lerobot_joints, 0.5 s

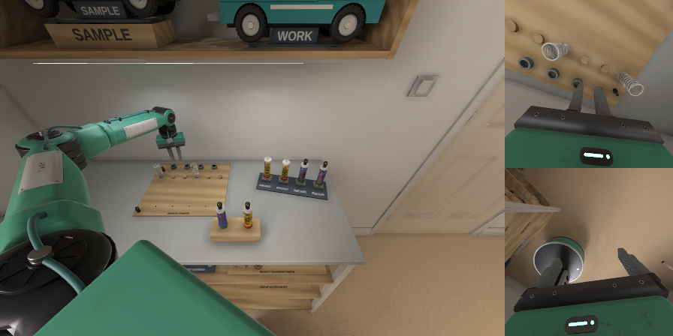R joints 12 78 -16 125 -102 93 -142, 413 -428 145, 0 0 -100, 0 -100 0, 110. L joints 73 74 -83 65 90 -79 35, 547 710 104, -1 0 -100, -70 71 1, 22. Torso joints 661. Base. Head 31 41. Camera 126 44 660, 64 38 -66, 51 -86 0
{"right_j1.pos": 11.5, "right_j2.pos": 77.7, "right_j3.pos": -16.1, "right_j4.pos": 125.3, "right_j5.pos": -102.3, "right_j6.pos": 93.4, "right_j7.pos": -142.2, "right_grip.pos": 100, "left_j1.pos": 72.6, "left_j2.pos": 74.4, "left_j3.pos": -83.4, "left_j4.pos": 65.2, "left_j5.pos": 90.1, "left_j6.pos": -79.4, "left_j7.pos": 35.3, "left_grip.pos": 20, "t1.pos": 661.0, "forward.pos": 0.0, "left.pos": 0.0, "turn_left.pos": 0.0, "pan.pos": 30.7, "tilt.pos": 41.4}

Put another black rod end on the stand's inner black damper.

{"right_j1.pos": 11.7, "right_j2.pos": 77.7, "right_j3.pos": -16.0, "right_j4.pos": 125.3, "right_j5.pos": -102.1, "right_j6.pos": 93.6, "right_j7.pos": -142.2, "right_grip.pos": 100, "left_j1.pos": 69.3, "left_j2.pos": 73.9, "left_j3.pos": -83.8, "left_j4.pos": 50.0, "left_j5.pos": 94.8, "left_j6.pos": -76.2, "left_j7.pos": 53.2, "left_grip.pos": 20, "t1.pos": 659.9, "forward.pos": 0.0, "left.pos": -0.1, "turn_left.pos": 0.0, "pan.pos": 30.5, "tilt.pos": 41.4}
